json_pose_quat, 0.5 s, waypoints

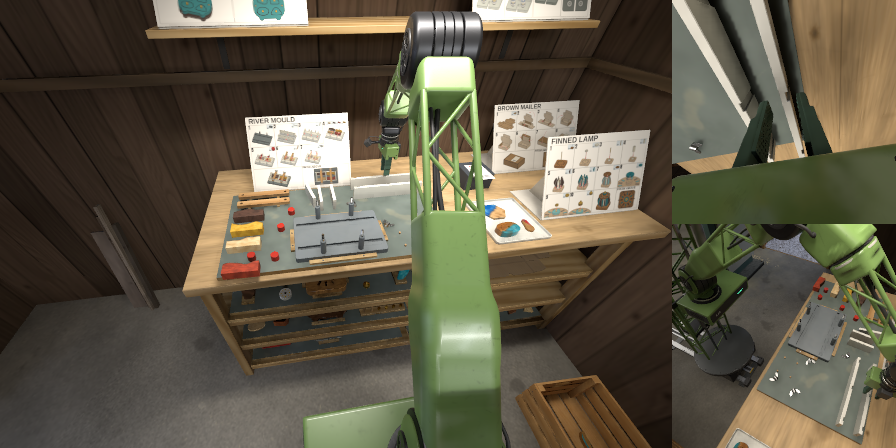R 965 -169 928, 0 0 -100, 100 -1 0, 32. Base. Camera 22 182 1534, 73 -11 -67, -15 -99 0
{"arm": {"position": [0.965, -0.169, 0.928], "rotation": [0.000, -0.709, -0.705, -0.002], "gripper": 0.032}, "base": [0.000, 0.000, 0.000]}

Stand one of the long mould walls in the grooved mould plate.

{"arm": {"position": [0.967, -0.168, 0.884]}}
